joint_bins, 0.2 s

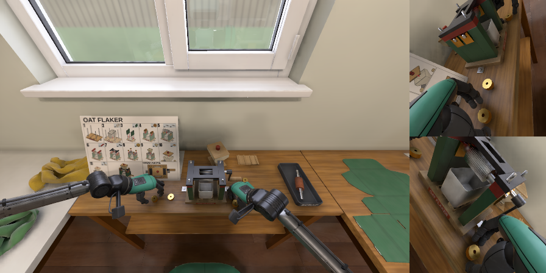R joints -9 34 -25 127 13 -64 18, 352 -126 19, -1 -1 -100, 92 38 -1, 35, tips 15 22 124, 24 72 125, 6 72 125, -10 41 66, -21 39 59. L joints 55 76 -89 117 70 -26 -10, 370 213 28, 0 -1 -100, -62 78 -1, 41, tips 15 -19 124, 24 -75 126, 6 -74 126, -10 -40 66, -21 -39 59. Torso joints 321. Head 0 38. Camera 110 0 585, 75 0 -66, 0 -100 0

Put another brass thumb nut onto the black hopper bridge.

128 128 128 126 128 129 128 93 128 128 128 128 128 128 128 128 128 128 128 128 128 128 128 126 126 127 125 127 131 128 91 128 124 128 128 134 128 128 133 129 128 128 129 128 128 128 128 128 128
